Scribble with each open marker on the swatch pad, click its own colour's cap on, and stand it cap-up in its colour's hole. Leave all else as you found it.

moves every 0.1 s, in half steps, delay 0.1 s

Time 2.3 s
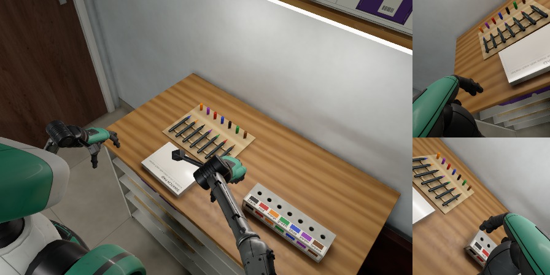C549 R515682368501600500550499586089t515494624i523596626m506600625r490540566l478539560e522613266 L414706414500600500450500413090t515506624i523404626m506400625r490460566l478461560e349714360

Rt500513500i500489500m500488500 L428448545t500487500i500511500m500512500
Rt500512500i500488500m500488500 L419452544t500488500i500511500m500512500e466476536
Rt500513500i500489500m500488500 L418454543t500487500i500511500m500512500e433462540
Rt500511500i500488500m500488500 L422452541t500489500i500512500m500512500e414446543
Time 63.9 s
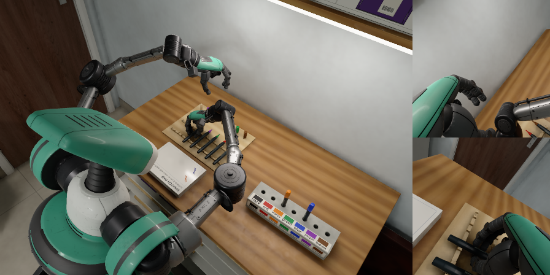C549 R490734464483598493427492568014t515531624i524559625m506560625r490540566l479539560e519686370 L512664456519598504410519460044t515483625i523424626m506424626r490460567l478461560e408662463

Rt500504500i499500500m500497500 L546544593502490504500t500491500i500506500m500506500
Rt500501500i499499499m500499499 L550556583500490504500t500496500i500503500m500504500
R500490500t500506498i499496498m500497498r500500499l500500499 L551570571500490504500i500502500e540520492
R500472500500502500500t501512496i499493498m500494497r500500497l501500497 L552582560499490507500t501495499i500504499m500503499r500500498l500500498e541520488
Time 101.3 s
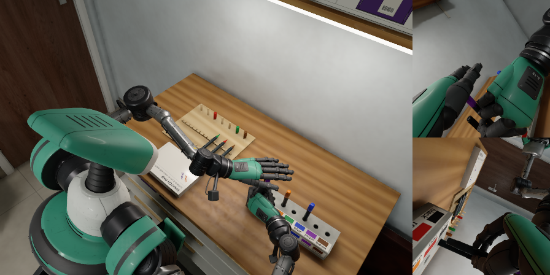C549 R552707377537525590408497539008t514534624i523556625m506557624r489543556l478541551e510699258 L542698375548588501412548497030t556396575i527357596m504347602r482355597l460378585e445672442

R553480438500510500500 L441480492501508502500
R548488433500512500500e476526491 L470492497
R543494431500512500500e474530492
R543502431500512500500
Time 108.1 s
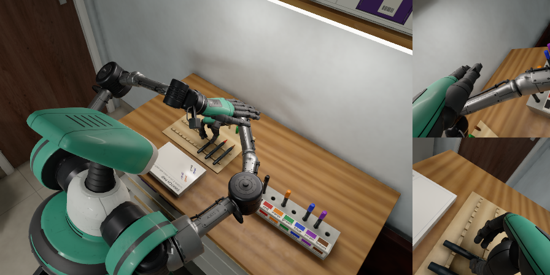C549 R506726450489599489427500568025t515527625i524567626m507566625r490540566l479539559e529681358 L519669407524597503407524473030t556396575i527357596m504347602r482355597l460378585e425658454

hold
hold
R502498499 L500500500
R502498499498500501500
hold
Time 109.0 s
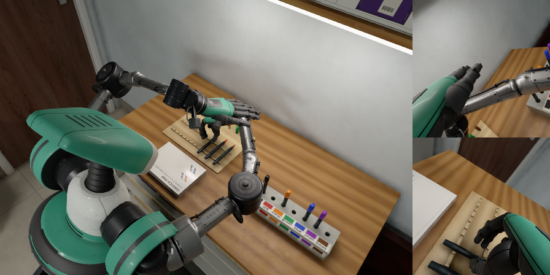C549 R506726450489599488427500568025t515527625i524567626m507566625r490540566l479539559e529681359 L519669407524597502407524473030t556397575i527356597m504347602r482355597l460378585e425658454

Lt514562538i498527522m502525518r504572519l506541519
Lt480585545i498527519m502538519r507598484l515575501
Lt442586530m501534512r506575455l517570471
Lt446556512i499514506r503532451l506541460
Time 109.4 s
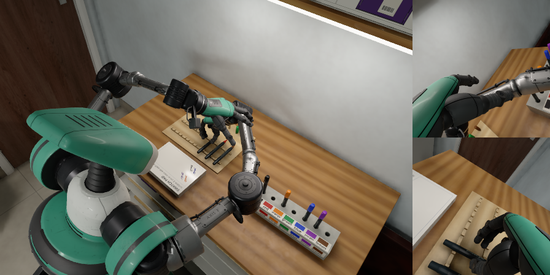C549 R506726450489599488427500568025t515527625i524567626m507566625r490540566l479539559e529681359 L519669407524597502407524473072t562469620i524384620m506380623r488446604l473438599e425658454

Lt467529498r501505475
Lt487510497l504500489
Li500501501
Ll501499497
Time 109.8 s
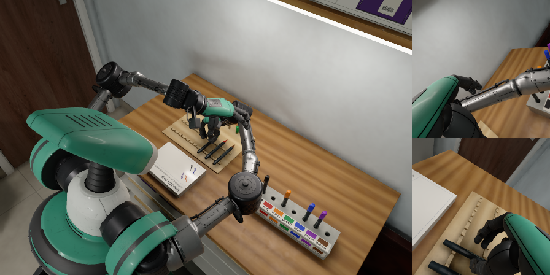C549 R506726450489599488427500568025t515527625i524567626m507566625r490540566l479539559e529681359 L519669407524597502407524473096t516511623i524394624m506394625r490460566l478461562e425658454

hold
Lt500501500l500500499
R497506499 L496496511t500490501i500505501m500505500
R496520497 L492494530501496502500t500484501i500510501m500511500
R496532497 L487490557499494503500t500485501i500512501m500512500
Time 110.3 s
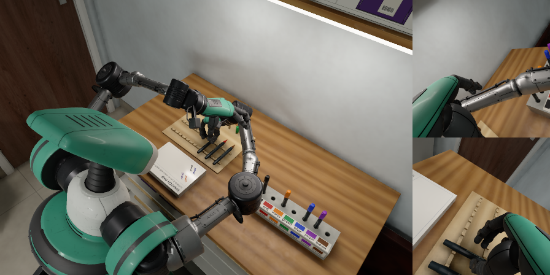C549 R506727450489599488427500568025t515527625i524567626m507566625r490540566l479539559e529681359 L519668408524597503407524473096t515510624i524396625m506395625r490460566l478461560e425658454

R497536499502500499500 L486486584500492504500t500488500i500512500m500512500e463502520
R497528499t500507500i500494500m500495500 L488484603500490504500t500488500i500511500m500512500
R499514498 L495486608499490503500t500486500i500511500m500512500
R500502500t500507500i500494500m500495500 L506494608497490504500t500486500i500511500m500512500
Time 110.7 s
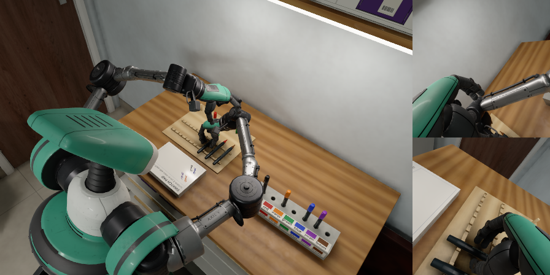C549 R506733450489599489427500568023t515528625i524566626m507566625r490540566l479539559e530684358 L516666424522598504408522467065t515491624i524412626m506411625r490460566l478461560e418659458

Rt500506500i500494500m500495500 L515506608499490503500t500489500i500512500m500512500
Rt500506500i500494500m500495500 L524518604500490504500t500491500i500512500m500512500
Rt500501499i500498499m500495500 L531532598500490504500t500502500i500505500m500505500e502514504
Rt501507498i499496499m499498499 L535544589498490505500t500497499i500503499m500502499r500500499l500500499
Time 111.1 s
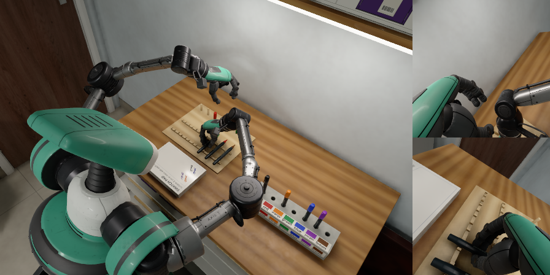C549 R506734450489599489427500568010t515534626i524559626m507560626r490540566l479539559e530685358 L518667446519598504410519461036t515477624i524426626m506426625r490460566l478461560e416663461

Rt501514495i498494497m499496497r500501498l500500498 L539554583498492505500t501500500i500502500m500502500r500500501l501500500
R499494498t502520493i498492497m499494496r500500497 L542566575499492507500t500497500i500505500m500505500r500500501
R499474498499502503500l501500497 L544576566499492507500t500497500
R483460492500510509500t502517494i499491497r500500497 L542582553499492507500i500501500m500501500r500500499
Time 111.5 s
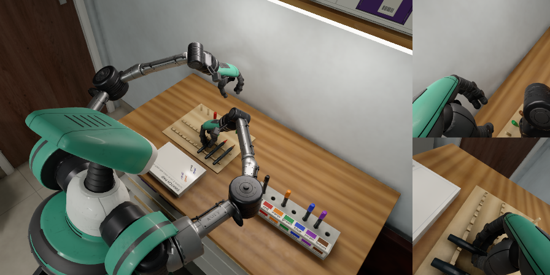C549 R506734450489599489427500568008t515535625i524559626m506559625r490540564l479539558e530684358 L526678464514599503412513455030t515476624i524431625m506430625r490460566l479461560e420667460

R452460478499526522500m500493497r500500497l501501498e528488456 L540588543499492507500t500493498i500503499m500502499r500500498l500500498
R426468460498538534500l500500498e539492429 L536596530499492507500t500501500i500501500m500501500r500500499l499500500e534530488
R412470440494544540500r500500497l500500498e543494412 L532602516500492509500t500497500i500503500m500502500l500500499e532532487
R412464424490542540500e537488405 L524600500500492509500t501495499i499504499m500504499r500499498l500499498e525532488
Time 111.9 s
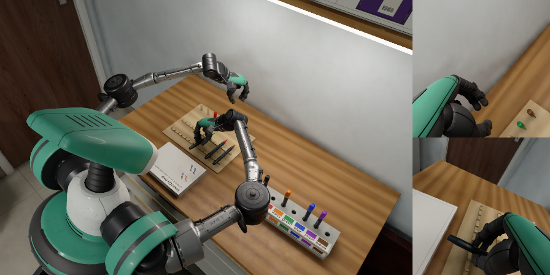C549 R496726446474596491439491579008t515536625i524558626m506559625r490540561l479540555e534682350 L534697474507600501414507450022t515471623i524434625m506433625r490460565l479461559e428674458

R416464411486538540500r500501497l500501498e530486404 L513602481497494508500t500501500i500499500m500499500r500500501l501500501e517538494
R429466405483534539500e521484404 L503588472498494505500t500504501e509532500
R441472402479530536500 L495566471498494505500m500498501e501524502
R455484413479524532500r500501499l500501498 L494540478t500502501
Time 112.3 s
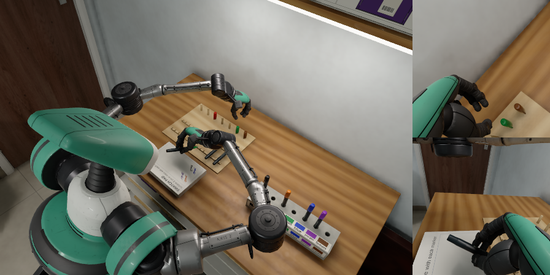C549 R479719429446584495467485593008t515536625i524558626m506559625r490541558l478540553e541679330 L537718472501600500416501446022t515471624i523434625m506434625r490460566l479461559e432681456

R472502436483518526500 L497516488
R487512462488512517500
Rr500501499 L500498500
hold
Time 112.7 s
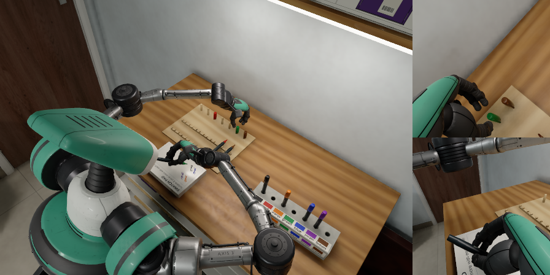C549 R471718415431572495484492598008t515536625i524558626m506559625r490541557l478541551e542679316 L537723469500600500417500444025t515473625i524433625m506433625r490460566l479461560e431683457

R498500501
hold
hold
hold
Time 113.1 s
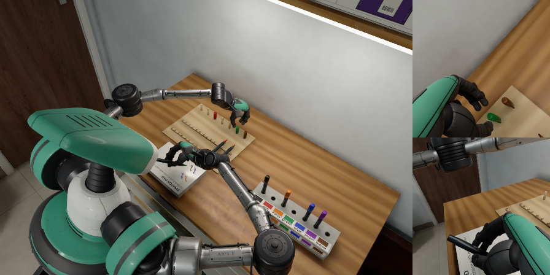C549 R471718414431572494484493598008t515536625i524558626m506559625r490542556l478541551e542679316 L537723469500600500417500444025t515473625i524433625m506433625r490460566l479461560e431683457

hold
L499498498
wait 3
R502512499499502498500 L500514500
R502522499498502496500 L498530501
R502528499498504496500 L497538499
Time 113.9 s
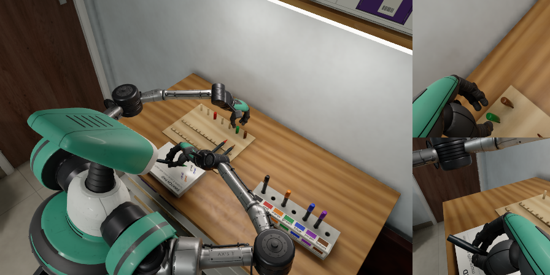C549 R471720414431572494485493599008t515536625i524558626m506559625r490542556l478541551e542679316 L537725469500600500417500444025t515473625i524433625m506433625r490460566l479461560e431683457

R502524504498504496500 L497534499t500496500i500502500m500503500
R501516517 L499520498t500494500i500504500m500505500
R501506535 L500508500500498500500t500494500i500504500m500505500
R502500543 Lt500495500i500505500m500505500
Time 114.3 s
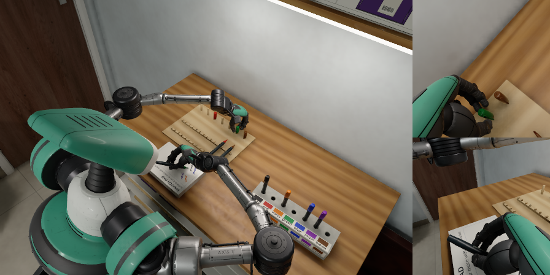C549 R472724417433574495486495599008t515536625i524558626m506559625r490542556l478541551e542680318 L536730469500600500417500444018t515469625i524436625m506437625r490460566l479461560e431687457

R502500537 Lt500495500i500505500m500505500
R495500504e499492507 Lt500499500i500505500m500505500
R492500473 Li500505500m500505500
R491500458 Lt500496499i500501500m500501500
